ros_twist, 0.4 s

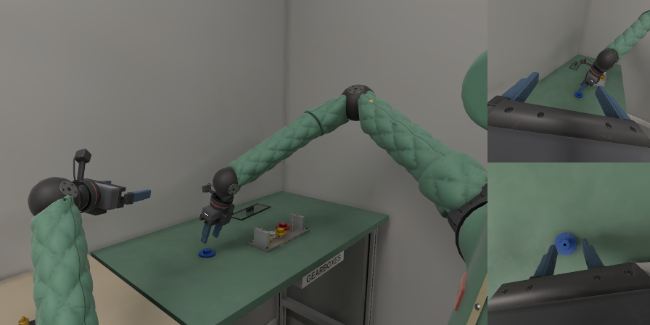R 810 -342 61, 36 -8 -93, -20 -98 0, 46. L 881 -59 283, 10 -98 -16, -99 -8 -12, 110. Base. Camera 272 560 502, 41 -89 -18, -91 -42 -1

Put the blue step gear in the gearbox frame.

right_twist: {linear: {x: 0.016, y: 0.022, z: -0.009}, angular: {x: -0.01, y: -0.01, z: 0.04}}
right_gripper: {position: 0.046}
left_twist: {linear: {x: -0.001, y: -0.001, z: 0.001}, angular: {x: 0.00, y: 0.00, z: 0.00}}
left_gripper: {position: 0.110}
cmd_vel: {linear: {x: 0.000, y: 0.000}, angular: {z: 0.000}}
